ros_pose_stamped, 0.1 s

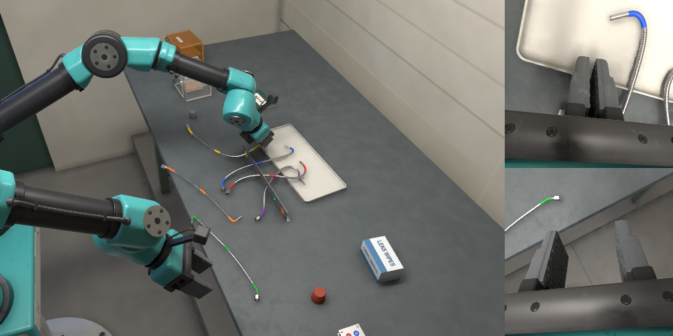R 524 -382 190, 65 -25 -71, -25 -96 11, 50. L 850 132 49, 52 17 -84, 29 -96 -1, 5. Camera 429 -876 953, 26 68 -69, 95 -32 4
right_pose: {position: {x: 0.5243, y: -0.3817, z: 0.1895}, orientation: {x: 0.921, y: -0.096, z: 0.366, w: 0.096}}
right_gripper: {position: 0.0498}
left_pose: {position: {x: 0.8500, y: 0.1319, z: 0.0495}, orientation: {x: -0.948, y: -0.139, z: -0.282, w: 0.047}}
left_gripper: {position: 0.0045}

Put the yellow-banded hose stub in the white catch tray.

right_pose: {position: {x: 0.5246, y: -0.3817, z: 0.1894}, orientation: {x: 0.921, y: -0.096, z: 0.365, w: 0.096}}
left_pose: {position: {x: 0.8799, y: 0.1489, z: 0.0522}, orientation: {x: -0.924, y: -0.227, z: -0.295, w: 0.083}}
left_gripper: {position: 0.0002}
